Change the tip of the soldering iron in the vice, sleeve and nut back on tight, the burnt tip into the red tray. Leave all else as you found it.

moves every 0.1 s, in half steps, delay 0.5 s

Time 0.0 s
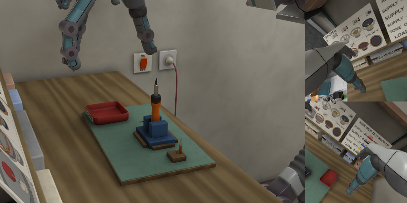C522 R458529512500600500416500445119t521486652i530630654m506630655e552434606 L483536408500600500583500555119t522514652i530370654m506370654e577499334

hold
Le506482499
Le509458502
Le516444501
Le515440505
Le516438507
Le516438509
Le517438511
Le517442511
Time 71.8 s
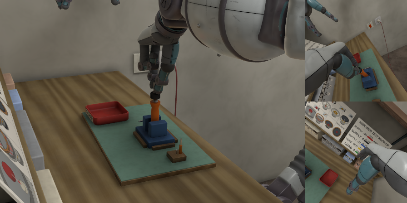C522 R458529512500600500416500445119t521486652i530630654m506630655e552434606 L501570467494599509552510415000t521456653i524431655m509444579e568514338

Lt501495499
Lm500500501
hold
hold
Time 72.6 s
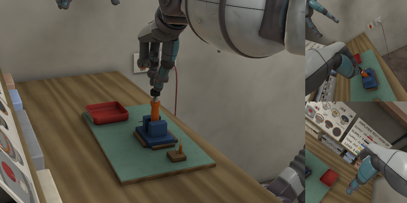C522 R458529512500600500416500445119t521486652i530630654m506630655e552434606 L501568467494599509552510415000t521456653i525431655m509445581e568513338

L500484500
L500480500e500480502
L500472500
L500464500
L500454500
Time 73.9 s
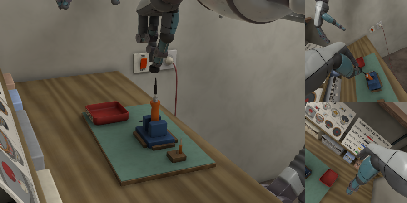C522 R458529512500600500416500445119t521486652i530630654m506630655e551433606 L500554466494599509552510415000t521456653i525431655m509444581e569505338

L495594497t502490497i502510497e498550502
L500596500t502489496i502512496e500550502
L500592502t501493498i501508498m500500499e502550502
L502580502t502492497i501509497e501542504
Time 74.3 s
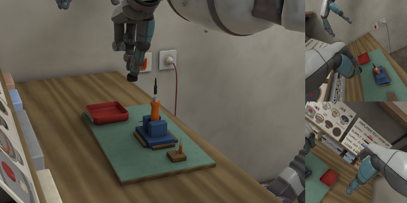C522 R458529512500600500416500445119t521486652i530630654m506630655e552434606 L487558456496600509552510415000t522456653i525431655m509444581e568510338

L502566500t501492498i501508497
L500548500t501494498i501507497
L500536500t501495499i500504499m500500501
L500522500m500500502
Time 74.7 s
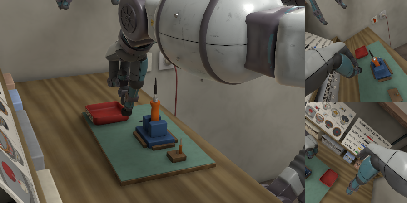C522 R458529512500600500416500445119t521486652i530630654m506630655e552434606 L484579455496600509552510415000t522455653i525430655m509444579e568521338

L500512500i501505499
Lm500500502
hold
hold
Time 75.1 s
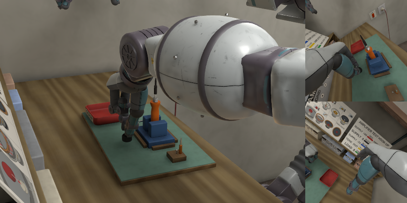C522 R458529512500600500416500445119t521486652i530630654m506630655e552434606 L485593455496600509552510415000t522456653i524431655m509444579e569530339

hold
hold
L500504500
L500508500
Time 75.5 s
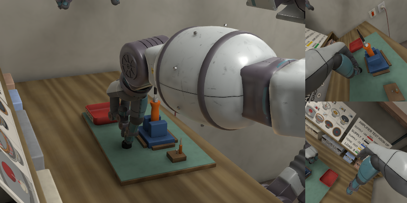C522 R458529512500600500416500445119t521486652i530630654m506630655e552434606 L485597455495600509552510415000t522456653i525430655m509444581e569532339

L500510500
L500510500
L500510500
L500498500
hold
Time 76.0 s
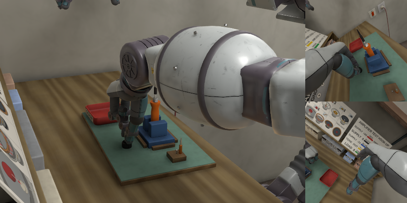C522 R458529512500600500416500445119t521486652i530630654m506630655e552434606 L485597455495600509552510415000t522456653i525430655m509444581e569532339

Lt502494498
Lm500500499
hold
hold
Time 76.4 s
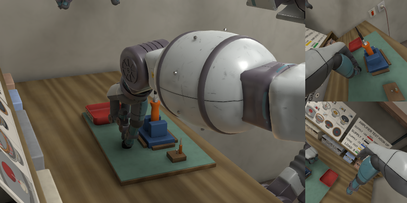C522 R458529512500600500416500445119t521486652i530630654m506630655e552434606 L485598455495600509552510415000t522456653i525430655m509444581e569533340

Lt501495499
Lt500497499i500504499
L500500500500498500500t500499500i500501500
Lt500501500i500499500
